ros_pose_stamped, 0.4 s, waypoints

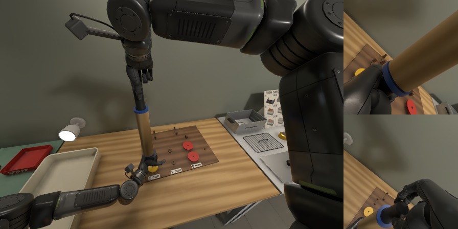R 449 -6 476, -5 2 -100, 100 2 -5, 22, tips 14 28 124, 25 66 125, 6 66 125, -10 40 60, -21 39 55. L 450 -65 123, 26 -96 -8, -95 -27 14, 5, tips -12 -15 119, 20 -36 71, 6 -35 70, -9 -31 66, -20 -30 63. Base. Head -15 36. Camera 80 -22 648, 78 -21 -59, -26 -97 0
right_pose: {position: {x: 0.4491, y: -0.0061, z: 0.4758}, orientation: {x: -0.698, y: -0.715, z: 0.011, w: 0.024}}
right_gripper: {position: 0.0225}
right_thumb: {thumb_x: 0.0142, thumb_y: 0.0283, thumb_z: 0.1237}
right_index: {index_x: 0.0255, index_y: 0.0658, index_z: 0.1252}
right_middle: {middle_x: 0.0058, middle_y: 0.0658, middle_z: 0.1247}
right_ring: {ring_x: -0.0095, ring_y: 0.0402, ring_z: 0.0605}
right_little: {little_x: -0.0211, little_y: 0.0394, little_z: 0.0546}
left_pose: {position: {x: 0.4495, y: -0.0647, z: 0.1228}, orientation: {x: 0.613, y: -0.402, z: 0.508, w: 0.451}}
left_gripper: {position: 0.0054}
left_thumb: {thumb_x: -0.0121, thumb_y: -0.0152, thumb_z: 0.1186}
left_index: {index_x: 0.0202, index_y: -0.0360, index_z: 0.0709}
left_middle: {middle_x: 0.0060, middle_y: -0.0352, middle_z: 0.0703}
left_ring: {ring_x: -0.0091, ring_y: -0.0312, ring_z: 0.0658}
left_little: {little_x: -0.0197, little_y: -0.0304, little_z: 0.0629}
base: {forward: 0.0000, left: 0.0000, turn_left: 0.000}
head: {pan: -0.260, tilt: 0.628}

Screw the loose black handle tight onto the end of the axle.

right_pose: {position: {x: 0.4501, y: -0.0051, z: 0.4758}, orientation: {x: -0.927, y: -0.374, z: 0.017, w: 0.016}}
right_gripper: {position: 0.0076}
right_thumb: {thumb_x: 0.0203, thumb_y: 0.0649, thumb_z: 0.1067}
right_index: {index_x: 0.0211, index_y: 0.0443, index_z: 0.1172}
right_middle: {middle_x: 0.0052, middle_y: 0.0464, middle_z: 0.1158}
right_ring: {ring_x: -0.0095, ring_y: 0.0412, ring_z: 0.0565}
right_little: {little_x: -0.0211, little_y: 0.0404, little_z: 0.0520}
left_pose: {position: {x: 0.4495, y: -0.0642, z: 0.1232}, orientation: {x: 0.617, y: -0.406, z: 0.506, w: 0.446}}
left_gripper: {position: 0.0067}
left_thumb: {thumb_x: -0.0121, thumb_y: -0.0155, thumb_z: 0.1186}
left_index: {index_x: 0.0203, index_y: -0.0367, index_z: 0.0679}
left_middle: {middle_x: 0.0062, middle_y: -0.0369, middle_z: 0.0670}
left_ring: {ring_x: -0.0093, ring_y: -0.0333, ring_z: 0.0616}
left_little: {little_x: -0.0185, little_y: -0.0328, little_z: 0.0595}
base: {forward: 0.0000, left: -0.0002, turn_left: 0.000}
